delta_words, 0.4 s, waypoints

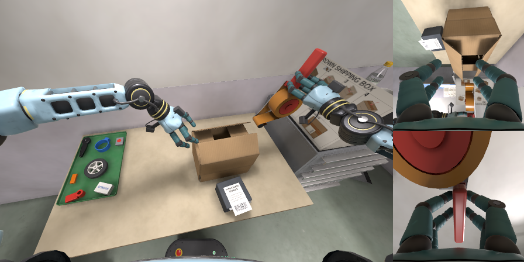R 344 264 447, -21 0 98, -95 -25 -20, 15, tips 18 -14 130, 19 17 131, -19 17 131, -19 -14 131. L -24 403 326, 56 83 6, -13 2 99, 60, tips 19 38 131, 19 -38 131, -19 -38 131, -19 38 131. Base. Head 0 50. Camera 729, 0 76 65, 100 0 0

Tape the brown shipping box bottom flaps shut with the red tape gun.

R left 20 down 60 near 10 tipaway 3 tipright 12 close 15t500528484i500457470m500457470r500540471 L right 70 down 60 away 50 tipaway 1 ccw 2 close 1t500500500i500500500m500499500r500501500 B500500500 E501498
